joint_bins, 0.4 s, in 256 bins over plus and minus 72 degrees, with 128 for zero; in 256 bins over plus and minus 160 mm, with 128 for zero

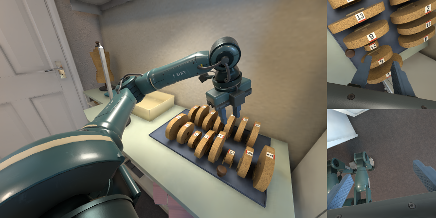R joints 0 106 30 120 -60 106 -141, 301 -358 222, 0 0 -100, 0 -100 0, 110. L joints 98 50 -69 111 -91 96 -54, 472 186 215, 38 -13 -92, 83 -40 40, 36. Torso joints 248. Base. Head 50 28. Camera 88 70 424, 57 68 -47, 77 -64 0

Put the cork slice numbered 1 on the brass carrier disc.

128 128 128 128 128 128 128 255 132 109 124 112 129 136 104 84 128 128 128 128 128 128
